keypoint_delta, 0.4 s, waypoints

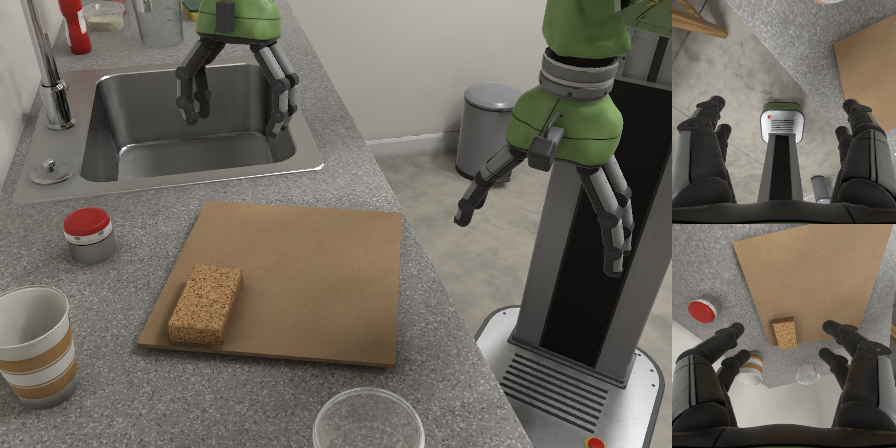R -119 349 707, -8 97 -22, 97 3 -25, 87, tips 18 -52 147, 18 51 147, -18 51 147, -18 -51 147. L 203 373 510, 0 100 0, -85 0 53, 126, tips 18 74 147, 18 -74 147, -18 -74 147, -18 74 147. Camera 1475, 0 59 81, 100 0 0

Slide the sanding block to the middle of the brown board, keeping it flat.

R476494408486487462500496486t500500500i500501500m500501500r500499500 L500500500500500500500500500
